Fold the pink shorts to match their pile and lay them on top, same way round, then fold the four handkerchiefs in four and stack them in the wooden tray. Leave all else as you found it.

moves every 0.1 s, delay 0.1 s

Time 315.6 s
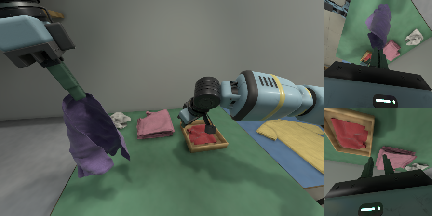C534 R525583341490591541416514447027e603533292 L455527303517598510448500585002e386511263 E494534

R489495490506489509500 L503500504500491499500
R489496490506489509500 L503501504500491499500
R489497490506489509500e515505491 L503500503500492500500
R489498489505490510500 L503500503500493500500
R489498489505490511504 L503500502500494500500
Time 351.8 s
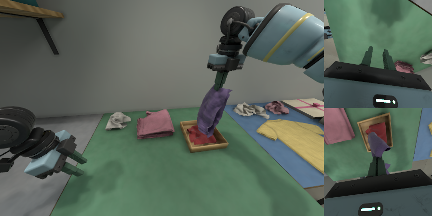C534 R557546354500600500599500515002e593517292 L433592297528596508473500596030e361544240 E494534

R530506512
R527506510
R522505508
R516504506
R508502504
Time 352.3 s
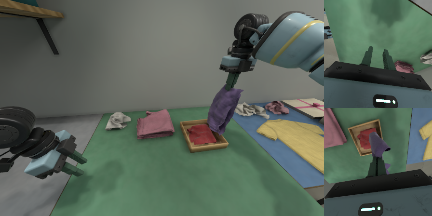C534 R571549360500600500599500515002e596519291 L433592297528596508473500596030e361544240 E494534

hold
hold
hold
hold
R500500500
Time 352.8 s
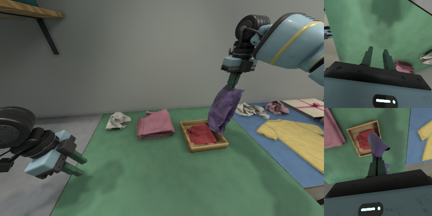C534 R572549361501600500599499515002e596519292 L433592297528596508473500596030e361544240 E494534

hold
hold
hold
hold
hold
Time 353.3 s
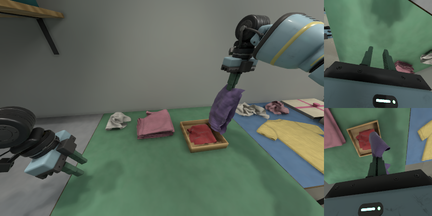C534 R572549361500600500599500515002e596519292 L433592297528596508473500596030e361544240 E494534

hold
hold
hold
hold
hold
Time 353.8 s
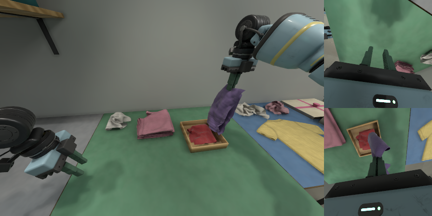C534 R572549361500600500599500515002e596519292 L433592297528596508473500596030e361544240 E494534

hold
hold
hold
R501501500
R504504502
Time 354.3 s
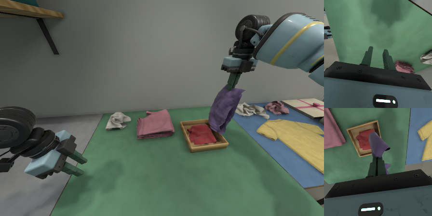C534 R572549361500600500599500515002e596519292 L433592297528596508473500596030e361544240 E494534

R507508504
R507511506
R505514506
R499515503
R494516500
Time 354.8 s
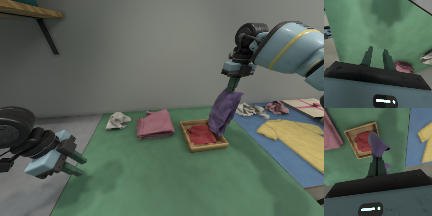C534 R575555363500600500599500515002e596522292 L433592297528596508473500596030e361544240 E494534

R488514498e503503500
R483513497
R481511497
R481510497
R481508498
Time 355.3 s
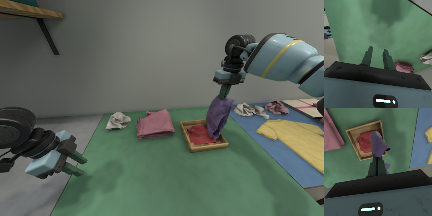C534 R567562362501600500599499515002e597525293 L433592297528596508473500596030e361544240 E494534

R480508497
R480509497
R481510497
R482510497
R482511498
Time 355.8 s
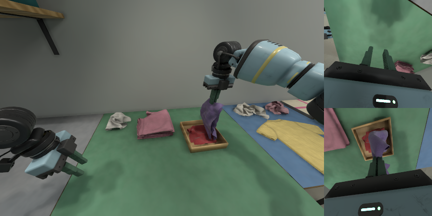C534 R557567361500600500599500515002e595527294 L433592297528596508473500596030e361544240 E494534

R482511498
R483512497
R483512497
R483513498
R484513498
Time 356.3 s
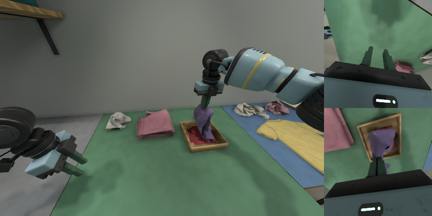C534 R547574359500600500599500515002e591529296 L433592297528596508473500596030e361544240 E494534

R484513498
R484514498
R484514497
R485514497
R485514498
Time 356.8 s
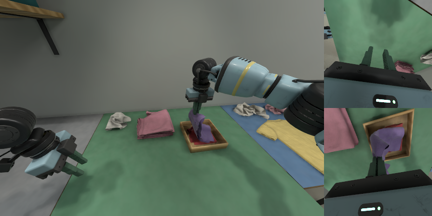C534 R538581358500600500599500515002e588533298 L433592297528596508473500596030e361544240 E494534

R486513498
R487511498
R490509499
R493507499
R496504499
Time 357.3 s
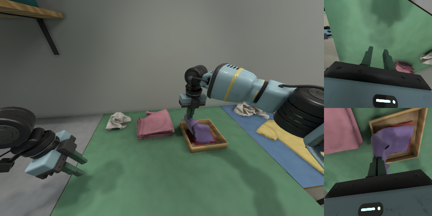C534 R532587357500600500599500515002e584536300 L433592297528596508473500596030e361544240 E494534

hold
hold
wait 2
R505499501
R511499502
R516499502
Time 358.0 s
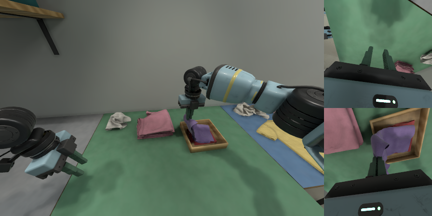C534 R532588357500600500599500515002e584536300 L433592297528596508473500596030e361544240 E494534

R519500503e512497496
R521502503
R521506503
R521509503
R521513503
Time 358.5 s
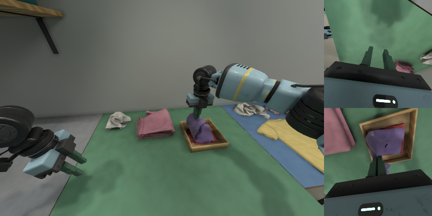C534 R542588358500600500599500515002e590535297 L433591297528596508473500596030e361544240 E494534

R520514502
R519514502500501500500
R518515502
R518517502500502500500
R516518502
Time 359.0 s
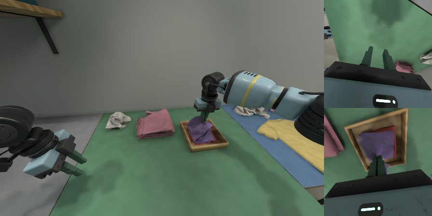C534 R552595360500600500599500514002e596539296 L433591297528596508473500596030e361544240 E494534

R515518502500502500500
R514520501500502500500
R512520501500502500500
R510519501
R507517501501501499500
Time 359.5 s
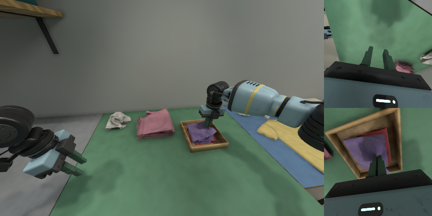C534 R560606360500600500599501510002e600544294 L433591297528596508473500596030e361544240 E494534

R504515500
R502512500500500500500
hold
hold
R500500500
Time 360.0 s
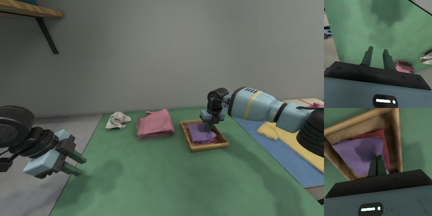C534 R563613361500600500600500509002e600547294 L433591297528596508473500596030e361544240 E494534

hold
R500501500
R500504500
R500507500500500500510
R502505500
R504502500500500500515
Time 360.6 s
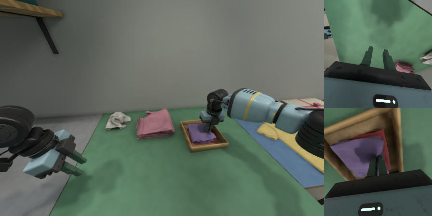C534 R563615361500600500600500509011e600548294 L433591297528596508473500596030e361544240 E494534

R505499501
R504499501
hold
hold
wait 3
R501492500
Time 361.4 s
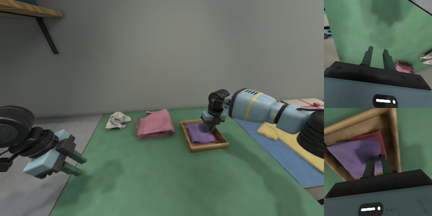C534 R564614361500600500600500509020e601548293 L433591297528596508473500596030e361544240 E494534

R502483500
R501474500
R501470498e503483498
R500465493
R500464487
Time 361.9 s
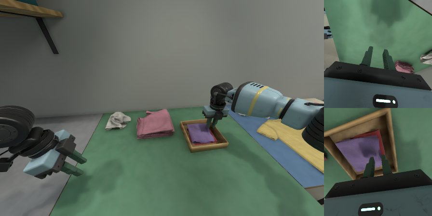C534 R565605361500600500600500509020e602544293 L433591297528596508473500596030e361544240 E494534

R500467482
R499471479
R497477477
R495481476500501500505
R493484473499502500500
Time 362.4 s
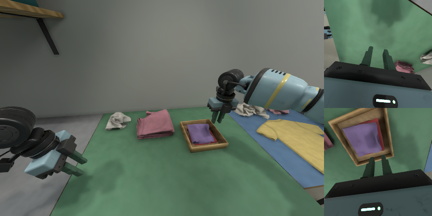C534 R564588351500600501600500509020e610536288 L433592297528596508473500596030e361544240 E494534

R491485470
R488487467500501500500
R486489465500501500500e510491490
R486492465499501500500
R486495468499501500507
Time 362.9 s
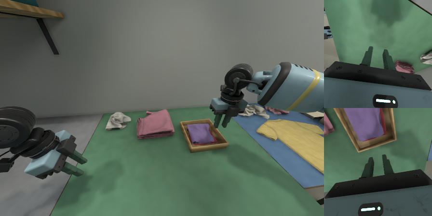C534 R559580334500600501600500507025e616532282 L433592297528596508473500596030e361544240 E494534

R488497473
R491499479500501500500
R495499488
hold
hold
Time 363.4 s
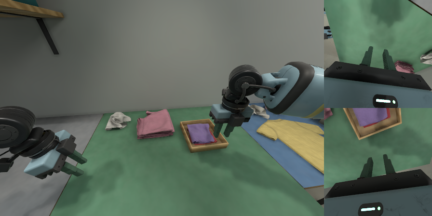C534 R554579321500600501600499505032e619531280 L433591297528596508473500596030e361544240 E494534

hold
hold
hold
E492499
E469495
E436491
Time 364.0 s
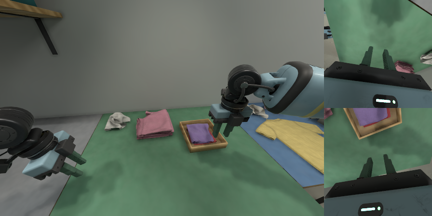C534 R552579322500600500600500507032e618531282 L432591296528596508472500596030e360544237 E493534

E404487
E383484
E379484
E394486
E425490
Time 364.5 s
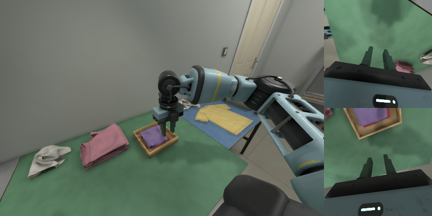C530 R497580336500600500582500557032e574533334 L406593252520596521427500568030e375545165 E463530

hold
hold
hold
hold
hold
hold
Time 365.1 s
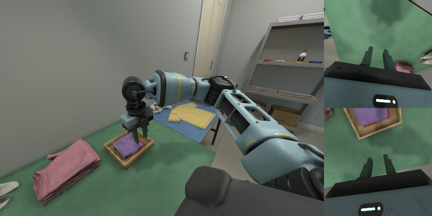C528 R476581333500600500570500572032e552533347 L403594233515596525415500552030e390546142 E451529

hold
E508501
E532506
E564512
E591517
E602519
E591517
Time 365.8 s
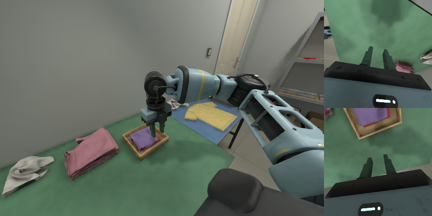C531 R499580336500600500583500555032e576532333 L407593254520596521428500569030e374545167 E464531

E562511
hold
hold
hold
hold
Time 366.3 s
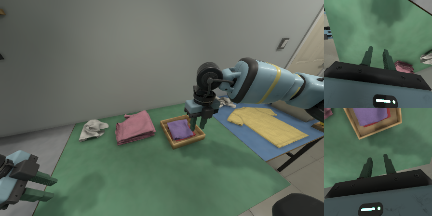C534 R534579330500600500597500525032e606531303 L420591282526596513454500589030e361544212 E483534

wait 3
B498498500
B496492500
B492485500
B489478500
B486473500
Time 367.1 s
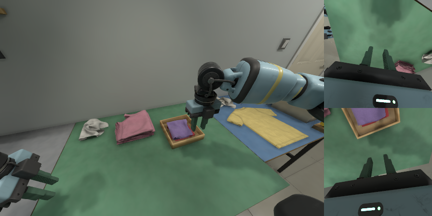C534 R534578330501600500597499525032e607531302 L420592283526596513455500589030e362544212 E483534

B484470499
B483468499
B482466500
B482466500
B483468500
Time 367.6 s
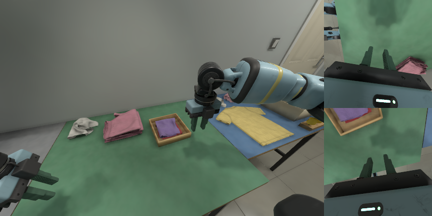C534 R534579330500600500597500525032e606531302 L420592283526596513455500589030e361544212 E483534

B485471500
B487475500
B490481499
B493488499
B497494500
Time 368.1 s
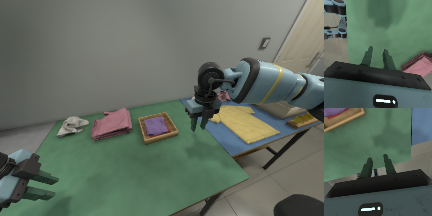C534 R534579330500600500597500525032e606531303 L420591283526596513455500589030e361544212 E483534

hold
B500498500
B500496500
B500493500
B500491500
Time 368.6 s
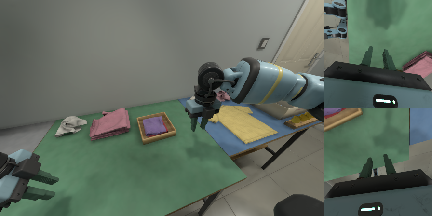C534 R534579330500600500597500525032e606531302 L420592283526596513455500589030e361544212 E483534

B500489500
B500487500
B500485500
B500483500
B500481500
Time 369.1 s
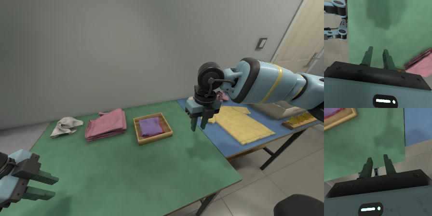C534 R534579330500600500597500525032e606531303 L420592283526596513455500589030e361544212 E483534

B500479500
B500478500
B500476500
B500475500
B500473500
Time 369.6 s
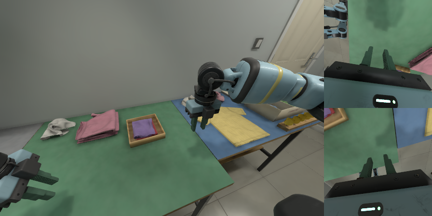C534 R534579330500600500597500525032e606531303 L420592283526596513455500589030e361544212 E483534

B500471500
B500469500
B500468500
B500467500
B500466500
